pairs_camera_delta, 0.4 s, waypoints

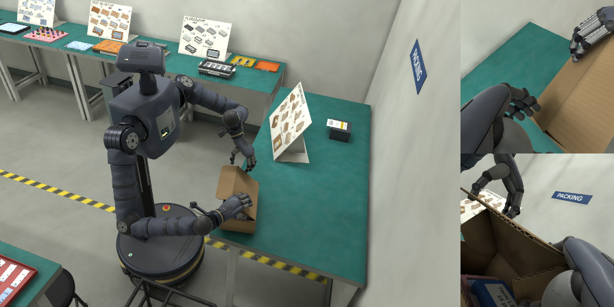R 42 216 1358, 47 22 86, 59 -80 -12, 51, tips 15 15 125, 21 82 126, 4 81 125, -13 79 121, -28 81 109. L 43 57 1461, -21 79 57, -83 -45 33, 61, tips 15 -9 124, 21 -85 125, 4 -85 125, -13 -86 122, -28 -87 109. Base. Camera 1956, 5 -76 -65

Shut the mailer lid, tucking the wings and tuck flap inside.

R: position x=-3 y=+7 z=-9 rotation rx=+0.2 ry=+0.1 rz=-0.1 grip=-2 thumb thumb_x=+0 thumb_y=+1 thumb_z=+0 index index_x=+0 index_y=-2 index_z=-1 middle middle_x=+0 middle_y=+0 middle_z=+0 ring ring_x=+0 ring_y=+0 ring_z=+0 little little_x=+0 little_y=+1 little_z=+0 | L: position x=-22 y=+31 z=-69 rotation rx=+10.0 ry=+3.6 rz=+3.9 grip=+7 thumb thumb_x=+0 thumb_y=+3 thumb_z=+0 index index_x=+0 index_y=-3 index_z=+0 middle middle_x=+0 middle_y=-4 middle_z=+0 ring ring_x=+0 ring_y=-4 ring_z=+0 little little_x=+0 little_y=-3 little_z=+0 | base forward=+0 left=+0 turn_left=+0.0
